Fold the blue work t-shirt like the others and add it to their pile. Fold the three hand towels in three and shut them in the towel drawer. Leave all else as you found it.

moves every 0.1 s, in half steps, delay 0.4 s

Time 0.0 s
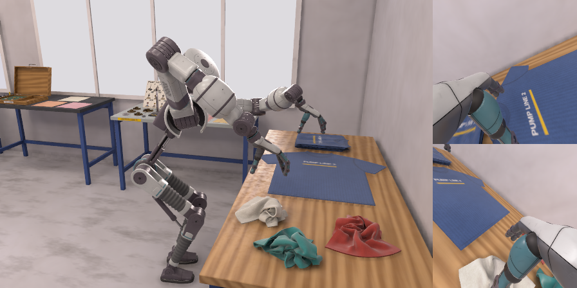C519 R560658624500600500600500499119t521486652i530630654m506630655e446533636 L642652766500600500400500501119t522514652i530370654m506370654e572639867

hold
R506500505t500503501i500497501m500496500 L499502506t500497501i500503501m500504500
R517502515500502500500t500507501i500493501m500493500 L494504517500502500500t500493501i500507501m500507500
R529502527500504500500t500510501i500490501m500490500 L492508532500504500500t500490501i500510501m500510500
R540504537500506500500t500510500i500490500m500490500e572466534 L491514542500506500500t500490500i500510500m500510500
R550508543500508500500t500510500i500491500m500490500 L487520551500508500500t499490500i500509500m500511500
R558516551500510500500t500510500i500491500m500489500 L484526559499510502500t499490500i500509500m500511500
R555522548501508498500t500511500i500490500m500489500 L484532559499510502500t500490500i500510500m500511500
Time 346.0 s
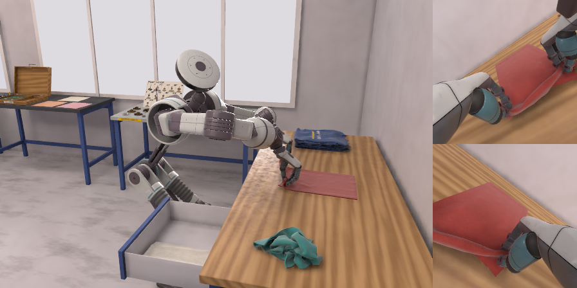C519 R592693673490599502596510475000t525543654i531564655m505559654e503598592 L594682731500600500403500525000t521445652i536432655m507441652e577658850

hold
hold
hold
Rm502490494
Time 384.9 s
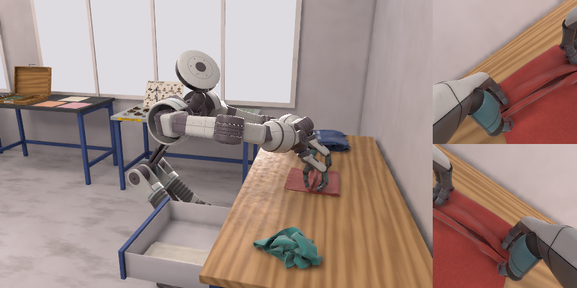C519 R621692661491600503594510468034t521531653i530585655m506585654e513603598 L641692717491600503406490532035t522470653i530415655m506415654e585659832

R484500506 L482502505
R484500506 L484500506
R487500505 L487500505
R492500503 L492500503
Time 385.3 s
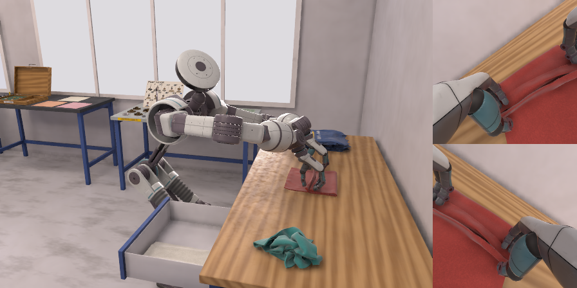C519 R618692662490599503594510468034t521531653i530585655m506585654e512603597 L638692718491600503406490532035t522470653i530415655m506415654e585660834

hold
Li501500500
hold
hold
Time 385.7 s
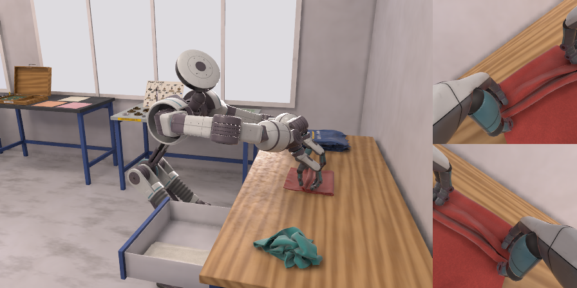C519 R614692663490599503594510468034t521531653i530585655m506585654e511603596 L634692719491600503406490532035t522470653i529415655m506415654e584660836

R500492500t500498500i500502500m500502500 L500492500t500501500i500499500m500498500
R500484500t500496500i500503500m500503500 L500484500t500503500i500496500m500496500
R500476500498500499500i500503500m500503500 L500476500m500496500
R500470500e496478500 L501470498m500498500e503496499
R502468501499500497500e495478502 L503468499e507482499
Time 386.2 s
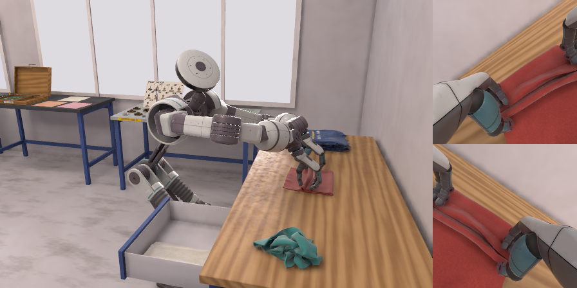C519 R614692663490599504594511468035t521530653i530586655m506586654e510603596 L634692719491599503406490532035t522470653i530415655m506414655e584660836

R504470500e496484500 L504472500
R511482496e501492503 L510480498501500498500
R520488494499498497500 L514490493
R530494492 L525494490498498499500
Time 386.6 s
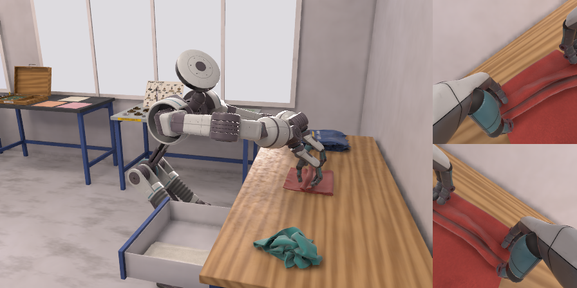C519 R614686663491600503594509468041t521527653i530589655m506589654e510599596 L635686719491600503406490532041t521472653i530411655m506411655e585657835

R537496491 L531496486
R545498488500498500500 L536496484499498497500
R548498487e519500516 L538496485
R546498486499498497500e519502516 L539498487501498498500
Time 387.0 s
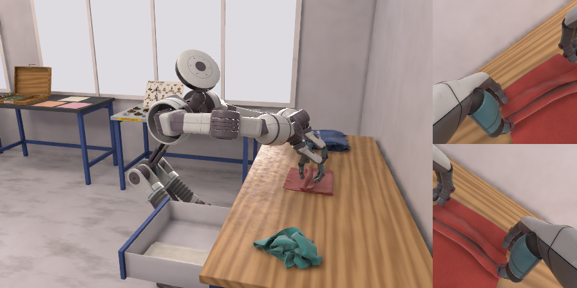C519 R618682662493600502595508469041t521527653i530589655m506589654e510598597 L638683718491600503405491531041t521472653i530411655m506411655e586656833

R544500490e521506516 L537500487
R540506490e521508516 L535506487
R536508490 L535508492
R528516493 L528518493
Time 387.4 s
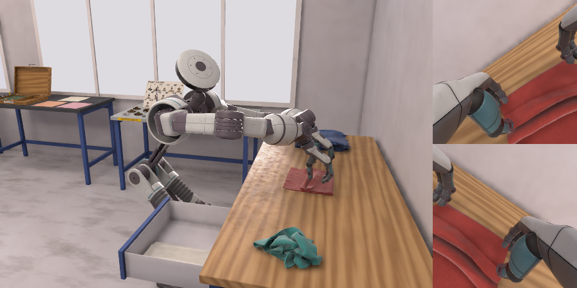C519 R627682660492600502595508470041t521527653i530589655m506589654e514599600 L645682715492600503405492530041t521472653i530411655m506411655e588656829

R524518496 L525518494
R520518494 L520520496
R515518496 L515516496
R510514498 L511514496
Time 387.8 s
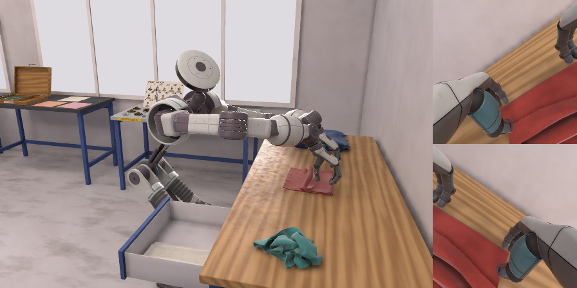C519 R636684657493600502595507471041t521527653i530589655m506589654e519601604 L653684712492600503405492530041t521472653i530411655m506411655e590656823

R508508497 L507510499
R505502498 L504504500
hold
hold
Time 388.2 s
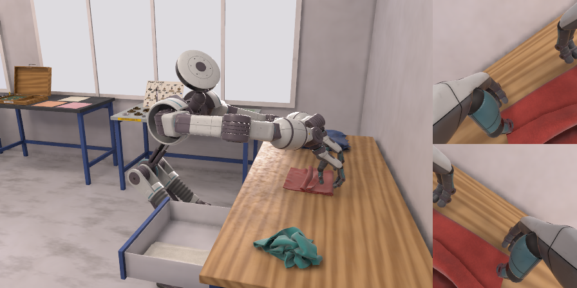C519 R640688656493600502595507471041t521527653i530589655m506589654e522604605 L657688712492600503405492530041t521472653i530411655m506411655e590658822

hold
R500504500 L500504500
R501508498 L500508500498498499500
R503514499 L500512500e496500505
R503516499 L500514500e496500503
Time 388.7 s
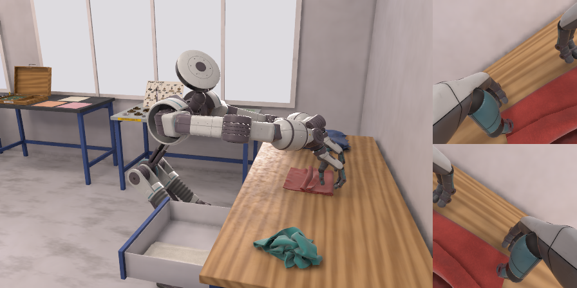C519 R640688656493600502595507471041t521527653i530589655m506589654e522605606 L658688712493600503405492530041t521472653i530411655m506411655e590658821

R502516501 L500514500e497504501
R500516500502500501500 L500516500e499506502
R501508498 L501510498
R501506498 L501506498499500497500
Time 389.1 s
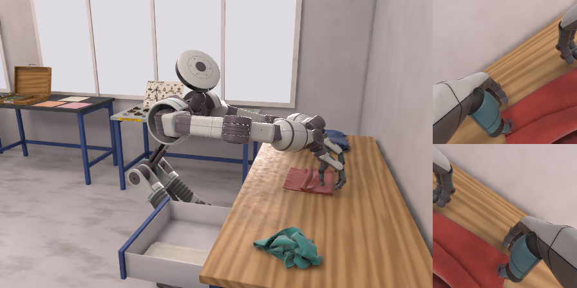C519 R641690656493600502595507471041t521527653i530589655m506589654e522606606 L658690711493600502405493529041t521472653i530411655m506411655e589658822

R500502500
L499500502500500500500
hold
hold
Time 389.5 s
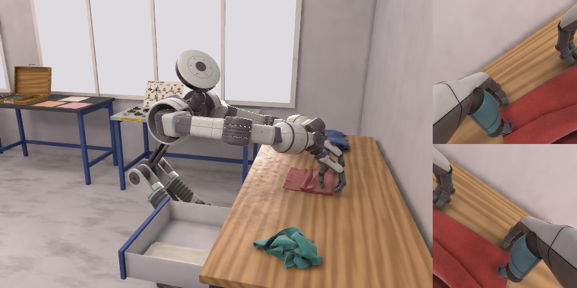C519 R641693656493600502595507471041t521527653i530589655m506589654e523607606 L658693711493600502405493529041t521472653i530411655m506411655e589659822

hold
R500502500 L500502500
R500504500 L500506500
R500506500 L500508500
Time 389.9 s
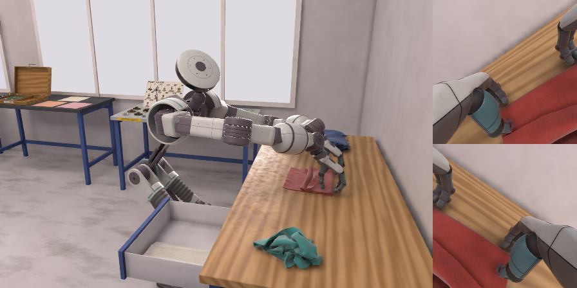C519 R641693656493600502595507471041t521527653i530589655m506589654e523608606 L658693711494600502405493529041t521472653i530411655m506411655e589659822

R500508500 L500508500
R500508500 L500508500
R500508500 L498508499
R499508502 L498506499
R497508501 L500508500
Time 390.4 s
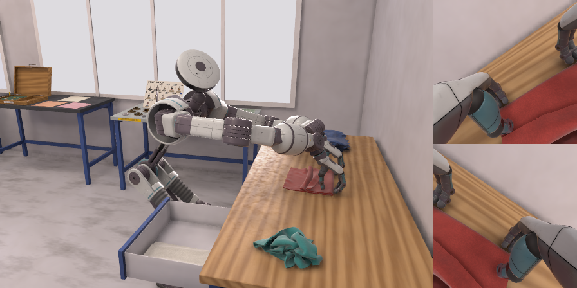C519 R641694656493600502595507471041t521527653i530589655m506589654e523608606 L658694711494600502405493529041t521472653i530411655m506411655e589660822

R498508499 L500508500
R500510500 L500508500t500501500i499500500
hold
Li499501500
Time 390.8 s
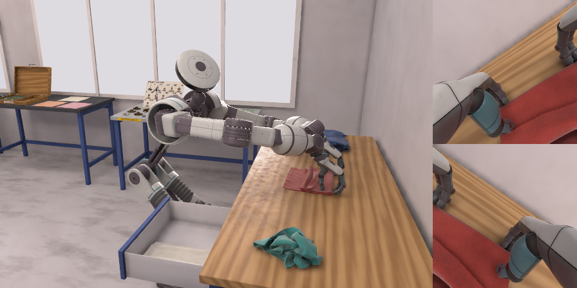C519 R641695656493600502595507471041t521527653i530589655m506589654e523609606 L658695711494600502405493529041t521472653i530411655m506411655e589660822

Rt501500501 L500510500
hold
Lt501501500
Li500501500
R500510500
Lt502502500
hold
Rt501499500 Li501501500
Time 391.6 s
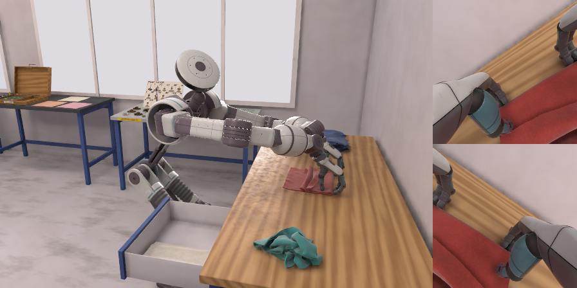C519 R641696656494600502595507471041t521527654i530589655m506589654e523609606 L658696711494600501405494529042t521473653i530411655m506411655e589661822

hold
Lt501501501
L500512500
Rt501504500i500497500m500497500 L500510500t500498501i500504500m500504500
Rt500506500i500495500m500495500 Lt500495500i500505500m500505500
Rm500495500 Lt500495500i499506500m500505500
Rt500506500i500495500m500495500 Lt500494500i500506500m500505500
Rt500506499i500495500m500495500 Lt500494500i500506500m500505500
Rt501507499i500495500m500495500 Lt500498500i500506500m500505500
Ri500494500m500495500 Lt500499499i500506500m500505500
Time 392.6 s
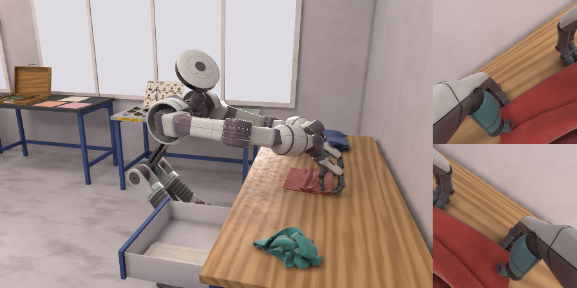C519 R641696656493600502595507471034t521530654i530585655m506584654e523609606 L657696711494600501405493529035t521471654i530416655m506415655e589661822

R501508498i500494500m500495500 Li500506500m500505500
Rt501500500i500494500m500495500 L502508501i500507500m500505500
R501510498i500493500m500495500 L502508501i500507500m500506500
Ri500493500m500495500 Li500507499m500506500
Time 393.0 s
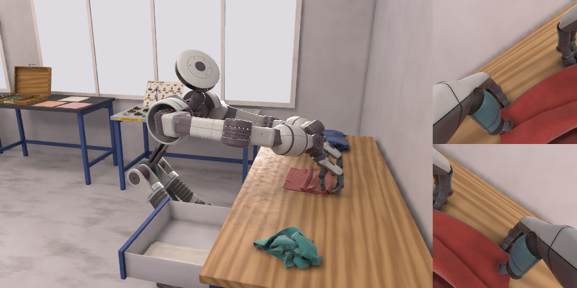C519 R641696656493600503595507471025t521534653i530580655m506578655e523609606 L657696711493600502405493529027t521470654i530423655m506422655e589661822

Ri500492499m500494500 L502510501i500508499m500506500
R501508498i500491499m500494500 Li500507499m500506499
R501508498i500492499m500494500 Li500506499m500506499
Ri500493499m500494499 Li500505499m500505500
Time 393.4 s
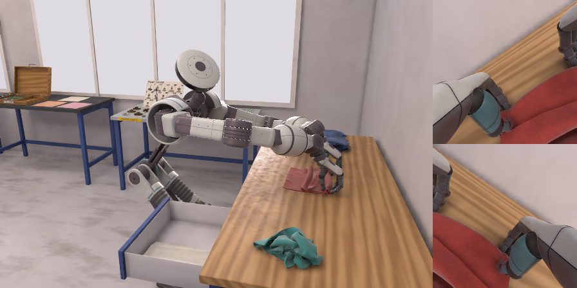C519 R641695656493600502595507471019t521533653i530574656m506572655e523609606 L657696711493600502405493529020t521470653i530431655m506429655e589661822

Ri500494499m500494499 Lm500505500
R500510500t500509498i500495498m500497498 Lt501490499i499503499m500501499
Rt502523494i499487494m501494496 Lt502476495i499512495m501505497
R501508498t503535488i499480490m501491494 Lt503464490i498520491m501509495
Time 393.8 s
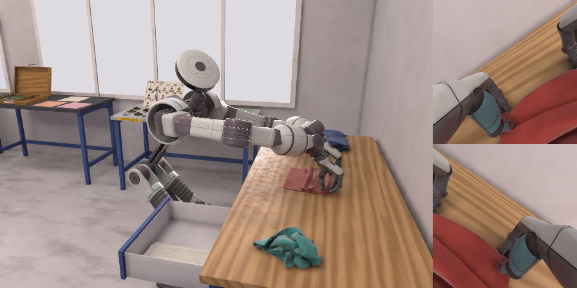C519 R641696656493600502595507471012t522534653i530566655m506566655e523609606 L657696711493600502405493529014t521470653i530437655m506435654e589661822

Rt504535487i499479490m501490495 Lt504463487i498523489m501511494
Lt505466487m501512494
Ri500478490m501490496 Lt505465487i497521489
Rt504534487i500477489m501490495 Li498522489m500512494
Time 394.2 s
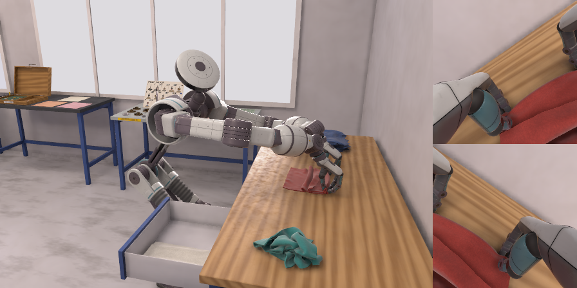C519 R640696656493600503595507471002t521539652i529561654m506561653e523610606 L657696711493600502405493529004t520463653i531440654m506438654e589661822

R501510498i499477489m500489495 Lt505465487m499513494
Rt504535486
Rt504536486 Lt505464487
hold
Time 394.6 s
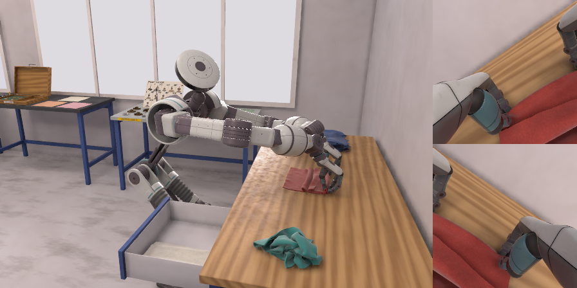C519 R641695656493600502595507471000t521540653i529560654m507560653e523610606 L657696711493600502405493529002t520462653i530440654m508438654e589661822

R501510498 L504510502
Lt506463486
Rt504536486
R501508498
hold
R501510498
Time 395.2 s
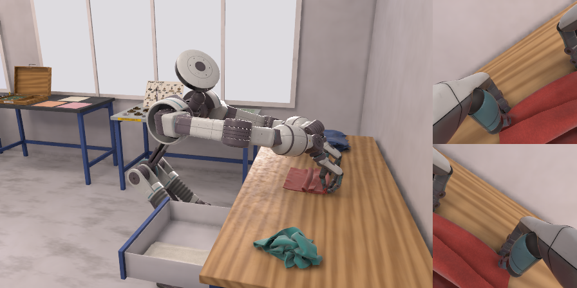C519 R641695656493600502595507471000t521540653i530560654m504558653e523610606 L657695711493600501405493529002t520462653i529440654m506439654e589661822

hold
L504508502
L504510502
Rt504536485
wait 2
R501502498 L502502501
R501492498499500497500 L504492502501500498500
R504480497 L504480502
R503468499499500497500 L502466501499500497500
R500456500497500496500e493476497 L503454499498500495500
R500446500498500495500e492468498 L503448499e506476501
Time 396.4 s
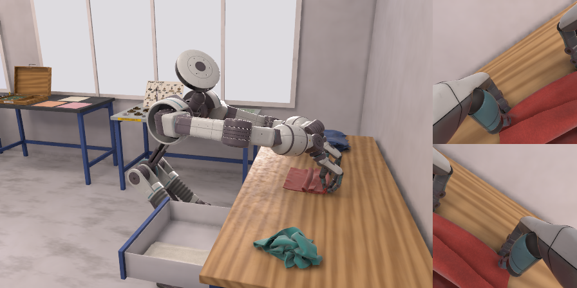C519 R641695656494600502595507471000t521540653i530560654m504558653e522609605 L657695711494600502405493529002t520462653i529440654m506439655e589660822

R503444499498500495500e492468498 L502448501500502496500
R504442500498500495500 L503442499499500493500
R500452500498500495500 L500450500499500493500
R504448497498500495500 L504448500498500495500
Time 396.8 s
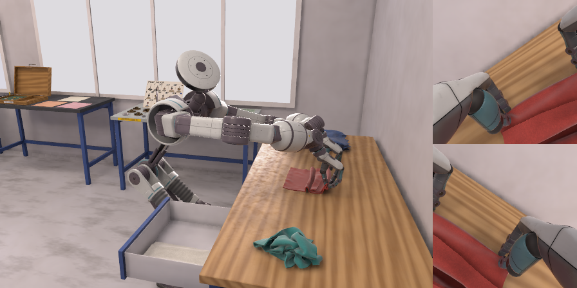C519 R641686656497600501595504470000t522540653i530560654m504558653e521605605 L658686711496600501404496529002t520462653i529440654m506439655e590657822

R505446498498500495500e490474498 L505446498498500495500
R504444500499500493500e488472497 L504444497499500493500
R503444499499500493500e490476498 L503444499499500493500
R503446499498500495500e489472499 L504446500498500495500
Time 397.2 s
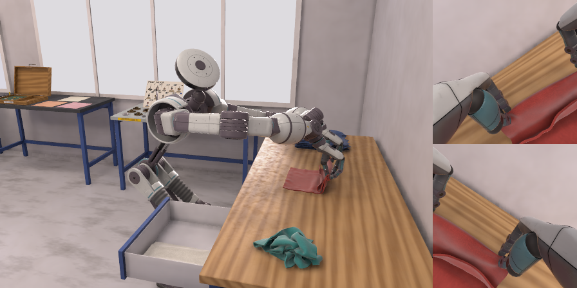C519 R642674656501600500596499470000t522541653i530560654m504558653e519599604 L659674711501600500404501529002t520461653i529440654m506439655e591652823

R503454499498500495500 L504452500498500495500
R504458500498500495500 L504458500498500495500
R504466500497500496500t504536486 L503466499
R503472499499500497500 L503472499499500497500e504482500
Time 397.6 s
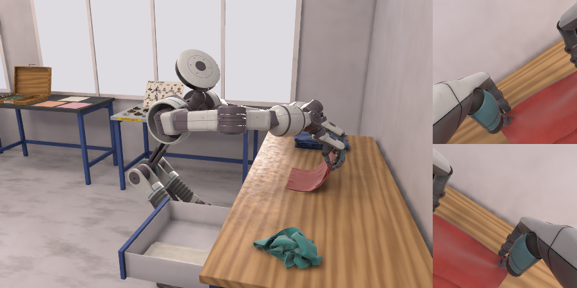C519 R643663655506600499595494470000t522541653i530560654m504558653e517595604 L660663711506600499405506529002t520461653i529440654m506439655e592649822

R503478499499500497500 L503478499499500497500
R501484498 L500484500499500497500
Rt504536485 L500492500
R500498500
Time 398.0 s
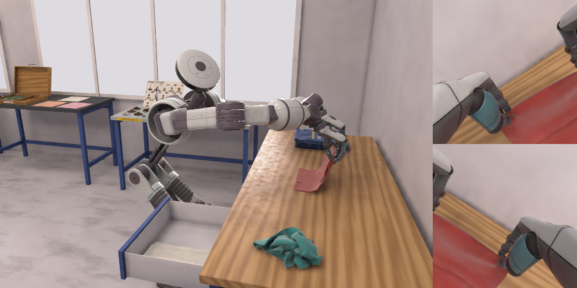C519 R644654655509600497595490471000t522541653i530560654m504558653e516591604 L661654710509600498405509529002t520461653i529439654m506439655e593646821

hold
hold
hold
R500500500
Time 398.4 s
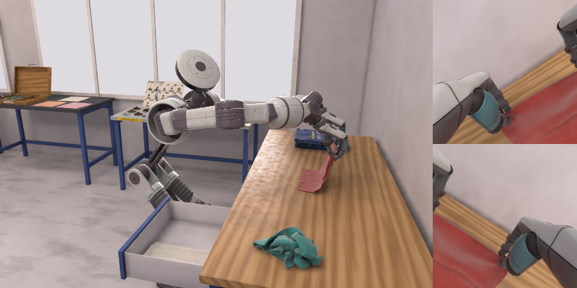C519 R644651655510599497595489470000t522541653i530560654m504559653e515590604 L661651710510599497405511529002t520461653i529439654m506439655e594644821

hold
hold
hold
hold
R503506499501500498500 L503506499
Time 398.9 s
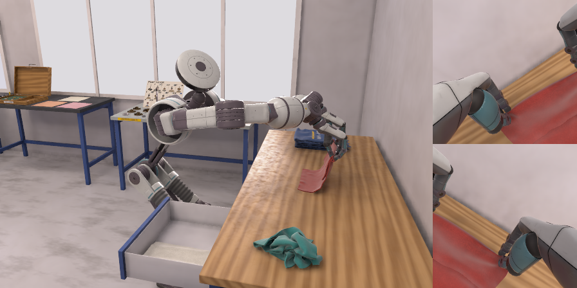C519 R644652655510599497595490470000t522541653i530560654m504559653e515590604 L661652710510599497405511529002t520461653i529439654m506439655e594644821

R507512499499500497500 L508512497499500497500
R511520496499500497500 L515520496500502496500
R515524496498500495500e507508503 L518526495498502495500
R518532495498500495500e509512504 L521532492498502495500
R520538494499500493500e512522503 L525538494498500495500
R521544492499502493500e509530500 L525544494497500492500
R522544490497502492500e512526503 L524544491497502492500
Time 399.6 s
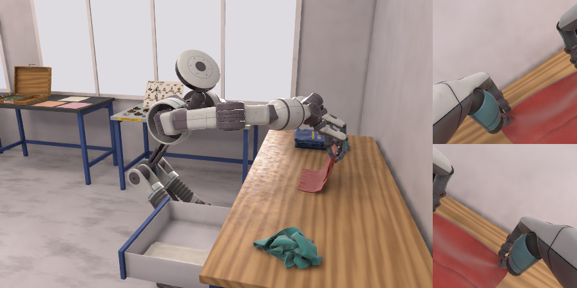C519 R645654655511599496595488471000t522541653i530560654m504559653e516591604 L663654710512599497405512530002t520461653i529439654m506439655e594645821

R523546493496500489500 L523546493497502492500
R520544494496500489500 L520544494496500489500
R508540497498500490500 L508538497496500489500
R495530502498500490500 L493530501496500489500
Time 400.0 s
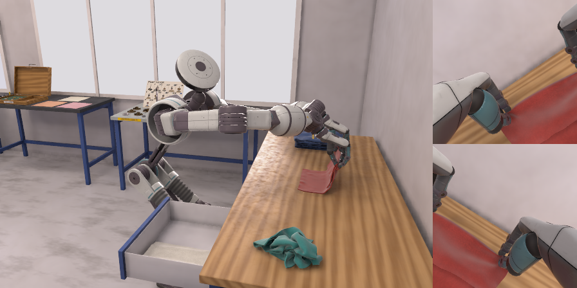C519 R651663653516599495594483470000t522541653i530560654m504559653e519597605 L669663708517598495406517530001t520461653i529439654m506439655e592651821

R472520509498500490500e487512485 L472520509496500489500
R454516514497500492500e477506478 L453516516497500492500
R446512517497500492500e475504477 L445512518496500494500
R446512517498500495500 L446512517498500495500
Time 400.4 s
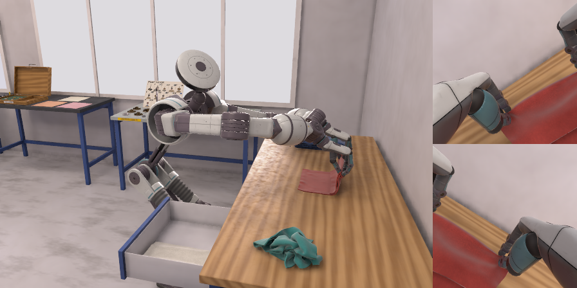C519 R654672652523597493592476470000t522542653i530561654m504559654e520603604 L672672707523597493408524530001t520461653i529439654m506439655e590656823

R449512514498500495500 L450514516500500496500e484506534
R452510513 L453510516e486500531
R453510516 L453510516501500498500e485504528
R453510516498500499500 L453508516499500497500e485506526
